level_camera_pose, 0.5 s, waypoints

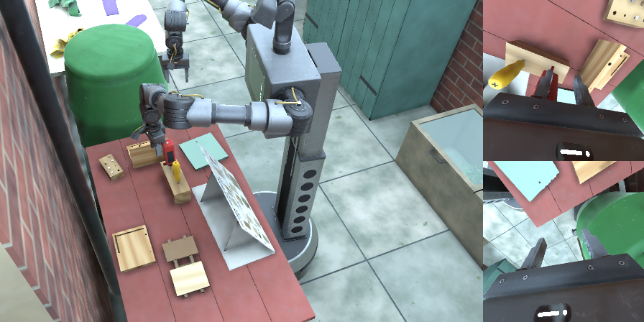R -230 1293 1590, 0 100 0, -99 0 -11, 70. L -294 1388 1264, 0 100 0, -54 0 84, 40. Base. Camera 1576, 3 75 66, 100 -4 0
R442823648500600500401500489070 L427847566500600500446500584040 B500500500

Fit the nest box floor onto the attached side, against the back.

B500500657
